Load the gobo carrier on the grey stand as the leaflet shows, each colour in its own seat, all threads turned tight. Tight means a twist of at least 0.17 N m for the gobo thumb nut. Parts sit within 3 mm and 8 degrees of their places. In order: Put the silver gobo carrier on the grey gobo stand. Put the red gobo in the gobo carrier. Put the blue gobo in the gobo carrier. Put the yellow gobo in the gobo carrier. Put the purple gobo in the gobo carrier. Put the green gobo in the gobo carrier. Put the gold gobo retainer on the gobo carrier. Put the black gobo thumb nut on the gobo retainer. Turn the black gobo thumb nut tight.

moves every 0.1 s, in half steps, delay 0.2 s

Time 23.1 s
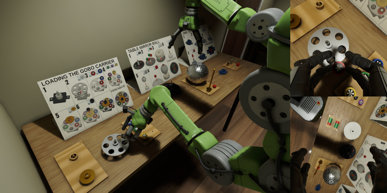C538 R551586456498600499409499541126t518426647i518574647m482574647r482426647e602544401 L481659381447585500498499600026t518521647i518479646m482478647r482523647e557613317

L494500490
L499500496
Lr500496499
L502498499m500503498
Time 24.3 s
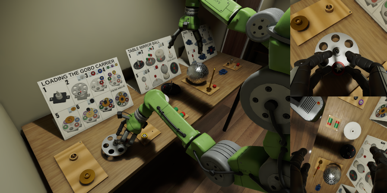C538 R551586456498600499409499541126t518426647i518574647m482574647r482426647e602544401 L477661376446584496492500600026t518521647i518479646m482478646r482521647e556614317

hold
Lm500506500r500496499
Lm500506499
L502500499t500503500i500497500m500503499r500499499
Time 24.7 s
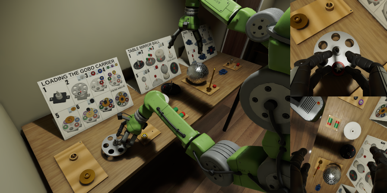C538 R551586456498600499409499541126t518426647i518574647m482574647r482426647e602544401 L477662377446584495491500600026t518521647i518479646m482478647r482521646e556614317

Lt500506500i500494500m500499499r500502499
Lm500498498r500503499
Lm500497499r500503500
Lm500497499r500503500
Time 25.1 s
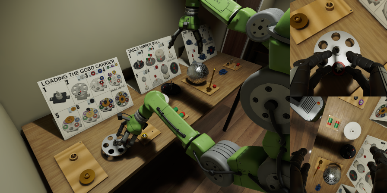C538 R551586456498600499409499541126t518426647i518574647m482574647r482426647e602544401 L477663376446584495491500600031t518524647i518477646m482478647r482523646e556614317

Lm500497501r500502501
Lr500502501
Lm500498501
hold
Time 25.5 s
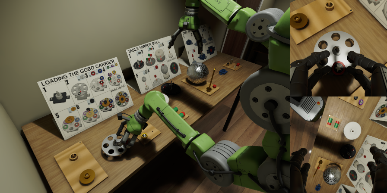C538 R551586456498600499409499541126t518426647i518574647m482574647r482426647e602544401 L477663376446584495491500600037t518527647i518474646m482475646r482526646e556614317

hold
L504484509500498500500t500502500i500498500m500497500r500502500
L504474524500494500500m500496500
L506476552499488502500m500498500
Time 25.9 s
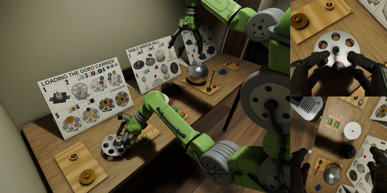C538 R551586456498600499409499541126t518426647i518574647m482574647r482426647e602544401 L477662377446584495491500600037t518527647i518473646m482474647r482527647e556614317

L509484579499482502500
L509494600499478502500
L512502607499476502500
L510506596499480502500
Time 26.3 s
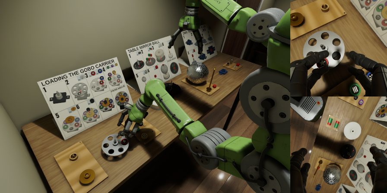C538 R551586456498600500409499541126t518426647i518574647m482574647r482426647e602544401 L478658390446583489480500598041t518529647i518472647m482471647r482528647e551611327

L510510575501486502500
L507510548501492502500
L506508524
L504506509
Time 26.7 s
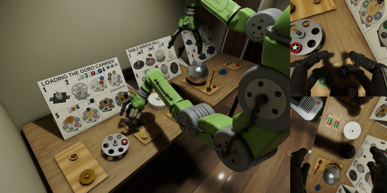C538 R551586456498600499409499541126t518426647i518574647m482574647r482426647e603544401 L479661410447582480466501594041t518529647i518472647m482471647r482529647e544605349

L503504505
hold
hold
hold
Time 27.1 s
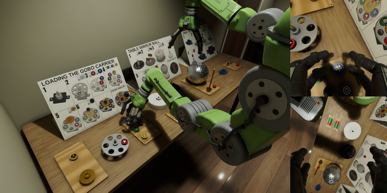C538 R551586456498600499409499541126t518426647i518574647m482574647r482426647e603544401 L479662412446582480466500594041t518529647i518472647m482471647r482529647e543604353

hold
L501516498
L501534498
L502532499502500501500
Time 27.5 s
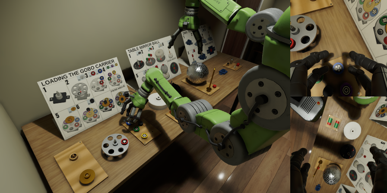C538 R551586456498600499409499541126t518426647i518574647m482574647r482426647e603544401 L479663412446582480466500594041t518529647i518472647m482471647r482529647e543604353

L502522499
L502510499
hold
L503498497
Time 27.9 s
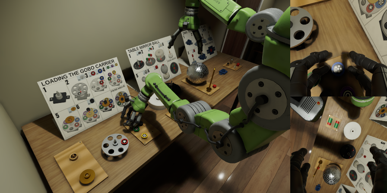C538 R551586456498600499409499541126t518426647i518574647m482574647r482426647e603544401 L479670412447582481466500594041t518529647i518472647m482471647r482529647e543606354

hold
Lt500497500i500503500m500503500r500497500
Lt500495500i500505500m500505500r500495500
Lt500495500m500505500r500495500
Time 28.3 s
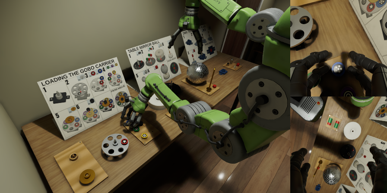C538 R551586456498600499409499541126t518426647i518574647m482574647r482426647e603544401 L479670412447582481466500594041t518529647i518472647m482471647r482529647e543606354

Lt500495500i500505500m500505500r500495500
Lt500498499i500503499m500503499r500497499
Lt500494499i500508498m500508498r500492498
L502494499t500499500i500501500m500501500r500498500
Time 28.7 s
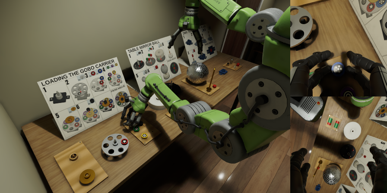C538 R551586456498600499409499541126t518426647i518574647m482574647r482426647e603544401 L479670412447582481466500594029t518522647i518477646m482477647r482523647e543606354

L501482496t500496499i500505499m500507498r500493498
L499468489500502500500t500502500i500498501m500501500r500499500
L492460469500510500500m500502500r500499500
L484458446501516498500t500502501
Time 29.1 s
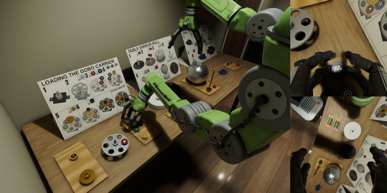C538 R551586456498600499409499541126t518426647i518574647m482574647r482426647e603544401 L479667412446582481466500594021t518519646i518482645m482478646r482521646e543606353

L477464421500522500500
L470472406500526500500m500503500r500498500
L472486413498524501500
L478494430498518501500r500497500
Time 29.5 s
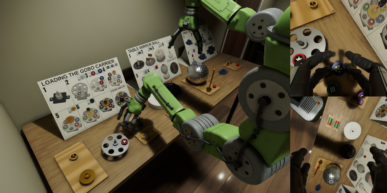C538 R551586456498600499409499541126t518426647i518574647m482574647r482426647e603544401 L475660399445583489480499598025t518521646i518480646m482478647r482522647e546609340

L486500453498512501500m500503500
L493502473499506502500r500496499
L497504487
L500502492
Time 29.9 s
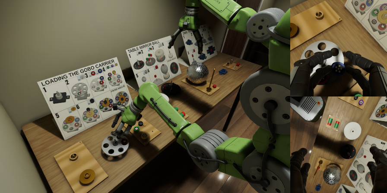C538 R551586456498600499409499541126t518426647i518574647m482574647r482426647e602544401 L470659386444583496492500600025t518521647i518480646m482478647r482522647e550612326

L502500494m500504499r500496499
hold
Lm500504498
hold
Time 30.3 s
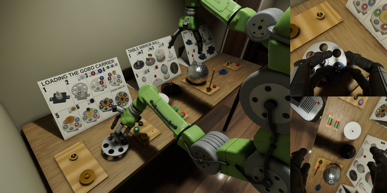C538 R551586456498600499409499541126t518426647i518574647m482574647r482426647e603544401 L469659384444582496492500600025t518521647i518480646m482478648r482522647e551613324

Lm500504498r500496498
L502506499500504500500r500495498
L504512499
L504512499500502500500m500505499
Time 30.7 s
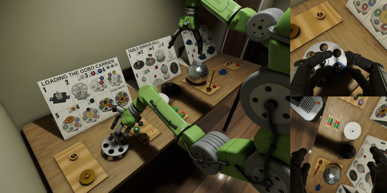C538 R551586456498600499409499541126t518426647i518574647m482574647r482426647e602544401 L469660384444582496493500600025t518521647i518480646m482478647r482522647e551613325

L502508499
L502504499
hold
Lr500495499
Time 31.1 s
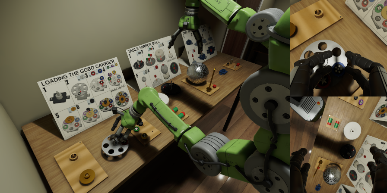C538 R551586456498600499409499541126t518426647i518574647m482574647r482426647e602544401 L470662384444583497494500600025t518521647i518480646m482478647r482522646e551614324

hold
Lt500503500i500496500m500502499r500498499
Lt500506500i500494500m500499499r500501499
Lm500498499r500502499
Lm500497499r500503499
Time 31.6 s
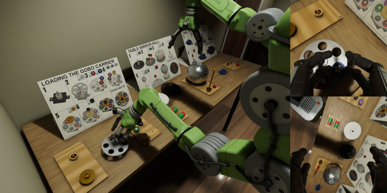C538 R551586456498600499409499541126t518426647i518574647m482574647r482426647e602544401 L470662384444583497494500600027t518521647i518479646m482478647r482522647e551614324

Lm500497500r500503500
Lm500497501r500503501
hold
hold
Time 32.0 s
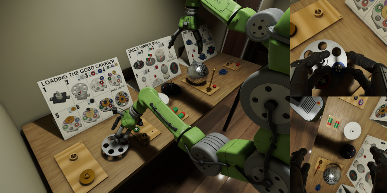C538 R551586456498600499409499541126t518426647i518574647m482574647r482426647e602544401 L470663384444583497494500600037t518527647i518474646m482475646r482525646e551614324

L510486501500504500500t500502500i500498500m500497500r500502500
L522476504500508500500m500498500
L543480508501514498500
L568492511499520498500
L587500516499526498500
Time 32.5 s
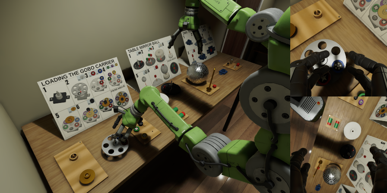C538 R551586456498600499409499541126t518426647i518574647m482574647r482426647e602544401 L472660385444583499497500600040t518528647i518472646m482472647r482528647e552613323

L592506520501528498500
L579510516501524498500
L561510513500516500500
L539508509500510500500
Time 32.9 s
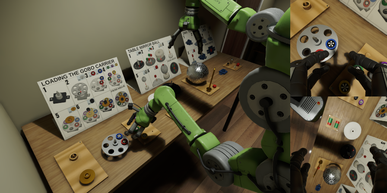C538 R551586456498600499409499541126t518426647i518574647m482574647r482426647e602544401 L489660389446584508516500599041t518529647i518472646m482472647r482528646e559614315

L524506505
L514504502501502498500
L511502499
hold
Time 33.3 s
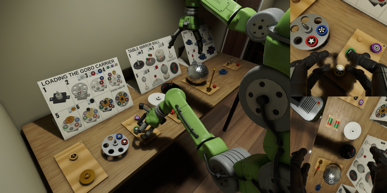C538 R551586456498600499409499541126t518426647i518574647m482574647r482426647e602544401 L498662391447584513524500597041t518529647i518472646m482472647r482528646e561614312

hold
hold
hold
L502518501500504500500
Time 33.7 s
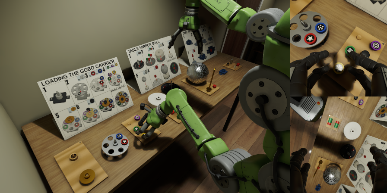C538 R551586456498600499409499541126t518426647i518574647m482574647r482426647e602544401 L499662391447584513524500597041t518529647i518472646m482472647r482528646e561615311

L502536501500506500500
L502534501
L502522501502502501500
L502512499
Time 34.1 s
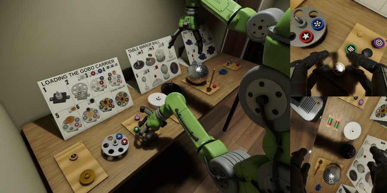C538 R551586456498600499409499541126t518426647i518574647m482574647r482426647e602544401 L499668392448584514527500596041t518529647i518472646m482472647r482528646e561616311

hold
hold
hold
Lt500495500i500505500m500505500r500495500
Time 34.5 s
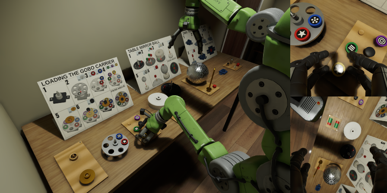C538 R551586456498600499409499541126t518426647i518574647m482574647r482426647e602544401 L499670392448584515527500596041t518529647i518472646m482472647r482528646e562617311

hold
Lt500495500m500505500
Lt500498500i500501500m500501500r500499500
Lt500496499i500505499m500506499r500495499
Lt500498500i500502500m500502500r500498500
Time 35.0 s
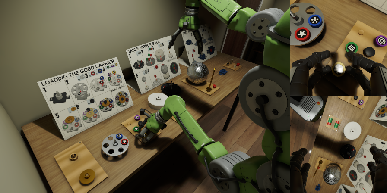C538 R551586456498600499409499541126t518426647i518574647m482574647r482426647e602544401 L499670392448584515527500596031t518523647i518476646m482477646r482524646e562617311

Lt500498499i500503499m500503499r500497499
Lt500495499i500507498m500508498r500492498
L501490498t500492497i500512496m500514495r500486495
L499476498t500492497i500512496m500514495r500486495
L487460496t500504502i500495503m500500501r500500501
L465446492i500491504r500500501
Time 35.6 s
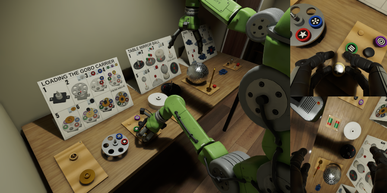C538 R551586456498600499409499541126t518426647i518574647m482574647r482426647e602544401 L499669392448584515527500596013t518515644i518487643m482479646r482521646e562616311

L439444487
L416448481i500496501
L398460478r500498500
L391478476
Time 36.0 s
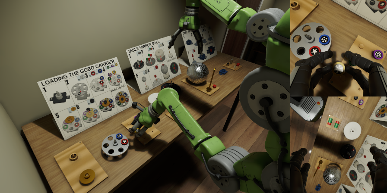C538 R551586456498600499409499541126t518426647i518574647m482574647r482426647e602544401 L489658390448584515528499596024t518520647i518480647m482478647r482523647e560614313

L398496478499500502500m500502499r500497500
L420512482
L447520487
L473518492r500497499
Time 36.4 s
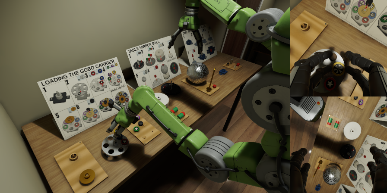C538 R551586456498600499409499541126t518426647i518574647m482574647r482426647e602544401 L466655385448584515528500596025t518521647i518480647m482478647r482522647e553613319

L489514495m500503499
L497508497
Lr500497499
L502500499
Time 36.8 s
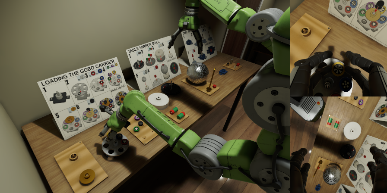C538 R551586456498600499409499541126t518426647i518574647m482574647r482426647e603544401 L459659383448584515528500596025t518521647i518480647m482478647r482522647e549613321

Lm500504499
hold
hold
L502506499500498500500r500497498
L502512499
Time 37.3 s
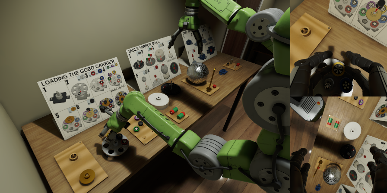C538 R551586456498600499409499541126t518426647i518574647m482574647r482426647e603544401 L459659383448584515527500596025t518521647i518480647m482478647r482522647e549614321

L502512501m500505499
L502510501r500496499
L502504499
hold
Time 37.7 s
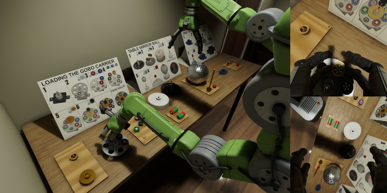C538 R551586456498600499409499541126t518426647i518574647m482574647r482426647e603544401 L459662383448584514527500596025t518521647i518480647m482478647r482522646e549614322

hold
hold
Lt500506500i500494500m500499499r500501500
Lm500497499r500502500
Lm500496499r500503500
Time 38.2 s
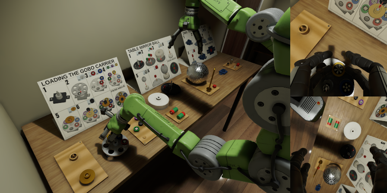C538 R551586456498600499409499541126t518426647i518574647m482574647r482426647e603544401 L459663383448584515527500596025t518521647i518479647m482479647r482522646e549614321

Lm500496500r500503500
L502498499r500503500
hold
hold
hold
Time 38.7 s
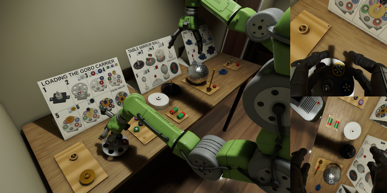C538 R551586456498600499409499541126t518426647i518574647m482574647r482426647e603544401 L459663383448584515527500596037t518527647i518474647m482474646r482526646e549614321

L509486507t500502500i500498500m500498501r500502501
L519474520
L536476543499504502500r500502500
L553486565501506502500m500499500
L565492580501508502500
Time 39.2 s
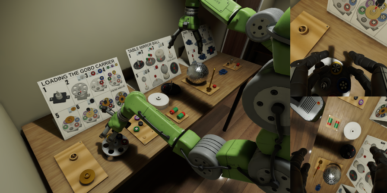C538 R551586456498600499409499541126t518426647i518574647m482574647r482426647e603544401 L461660386447584515527500596040t518528647i518472647m482473647r482528647e549614322

L573498589499508502500
L576502592501508502500
L574506591501508502500
L563510578502508501500
